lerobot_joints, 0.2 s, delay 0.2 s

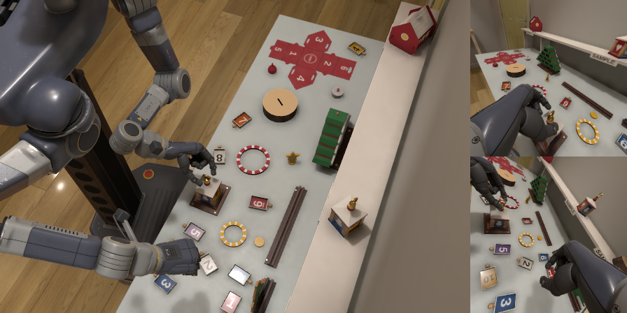R joints 107 100 -115 115 119 -33 -48, 330 -361 152, 0 0 -100, 83 55 0, 8, tips 15 30 124, 16 62 125, 6 44 74, -10 40 66, -21 39 60. L joints -44 18 -46 97 -44 -113 139, 317 -111 119, 54 -40 -74, -60 -80 0, 18, tips 15 -24 125, 15 -70 126, 6 -44 74, -10 -40 66, -22 -39 60. Torso joints 594. Base. Camera 566 -665 1208, -14 49 -86, 98 21 -4
{"right_j1.pos": 106.6, "right_j2.pos": 100.4, "right_j3.pos": -115.2, "right_j4.pos": 115.4, "right_j5.pos": 119.3, "right_j6.pos": -32.6, "right_j7.pos": -48.0, "right_grip.pos": 8, "right_thumb_x.pos": 15.1, "right_thumb_y.pos": 30.2, "right_thumb_z.pos": 124.3, "right_index_x.pos": 15.7, "right_index_y.pos": 62.1, "right_index_z.pos": 124.8, "right_middle_x.pos": 6.3, "right_middle_y.pos": 43.9, "right_middle_z.pos": 74.1, "right_ring_x.pos": -9.9, "right_ring_y.pos": 40.1, "right_ring_z.pos": 65.9, "right_little_x.pos": -21.4, "right_little_y.pos": 39.1, "right_little_z.pos": 59.7, "left_j1.pos": -43.8, "left_j2.pos": 18.4, "left_j3.pos": -46.3, "left_j4.pos": 97.0, "left_j5.pos": -44.0, "left_j6.pos": -113.3, "left_j7.pos": 138.5, "left_grip.pos": 19, "left_thumb_x.pos": 15.0, "left_thumb_y.pos": -24.0, "left_thumb_z.pos": 124.6, "left_index_x.pos": 15.1, "left_index_y.pos": -70.2, "left_index_z.pos": 125.6, "left_middle_x.pos": 6.1, "left_middle_y.pos": -43.5, "left_middle_z.pos": 74.1, "left_ring_x.pos": -9.9, "left_ring_y.pos": -40.1, "left_ring_z.pos": 65.8, "left_little_x.pos": -21.6, "left_little_y.pos": -39.3, "left_little_z.pos": 59.7, "t1.pos": 593.7, "forward.pos": 0.0, "left.pos": 0.0, "turn_left.pos": 0.0}

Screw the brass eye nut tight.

{"right_j1.pos": 106.5, "right_j2.pos": 100.4, "right_j3.pos": -115.1, "right_j4.pos": 115.4, "right_j5.pos": 119.3, "right_j6.pos": -32.6, "right_j7.pos": -48.0, "right_grip.pos": 8, "right_thumb_x.pos": 15.1, "right_thumb_y.pos": 30.3, "right_thumb_z.pos": 124.3, "right_index_x.pos": 15.6, "right_index_y.pos": 62.6, "right_index_z.pos": 124.9, "right_middle_x.pos": 6.9, "right_middle_y.pos": 43.8, "right_middle_z.pos": 74.2, "right_ring_x.pos": -9.6, "right_ring_y.pos": 40.2, "right_ring_z.pos": 66.3, "right_little_x.pos": -21.0, "right_little_y.pos": 39.1, "right_little_z.pos": 60.3, "left_j1.pos": -73.9, "left_j2.pos": 20.5, "left_j3.pos": -10.3, "left_j4.pos": 89.0, "left_j5.pos": -54.3, "left_j6.pos": -115.1, "left_j7.pos": 140.5, "left_grip.pos": 14, "left_thumb_x.pos": 15.0, "left_thumb_y.pos": -29.0, "left_thumb_z.pos": 124.6, "left_index_x.pos": 15.1, "left_index_y.pos": -64.2, "left_index_z.pos": 125.6, "left_middle_x.pos": 6.0, "left_middle_y.pos": -43.7, "left_middle_z.pos": 74.4, "left_ring_x.pos": -9.9, "left_ring_y.pos": -40.2, "left_ring_z.pos": 66.0, "left_little_x.pos": -20.9, "left_little_y.pos": -39.4, "left_little_z.pos": 59.4, "t1.pos": 593.3, "forward.pos": 0.0, "left.pos": 0.0, "turn_left.pos": 0.0}
